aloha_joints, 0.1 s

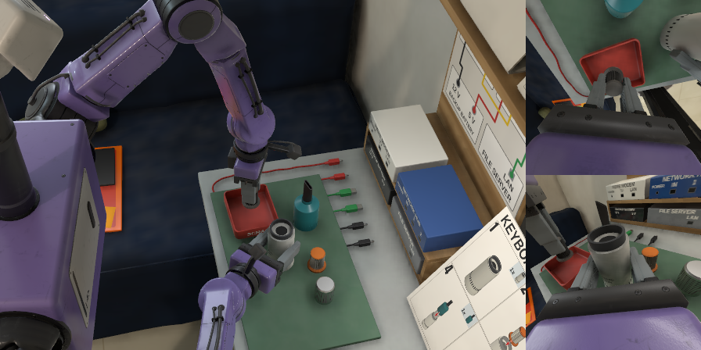R joints 43 5 85 79 -58 34 92, 450 236 74, 59 78 -19, 80 -60 0, 55. L joints 135 9 -16 119 22 -18 133, 393 362 90, 0 0 -100, -29 -96 0, 29. Torso joints 819. Camera 356 -673 1314, 4 66 -75, 100 -5 1
[2.351, 0.163, -0.275, 2.085, 0.389, -0.311, 2.323, 0.31, 0.759, 0.081, 1.475, 1.381, -1.016, 0.597, 1.614, 0.58, 0.819]

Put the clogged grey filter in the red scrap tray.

[2.343, 0.167, -0.274, 2.082, 0.392, -0.307, 2.324, 0.20, 0.758, 0.079, 1.475, 1.377, -1.018, 0.598, 1.613, 0.48, 0.819]
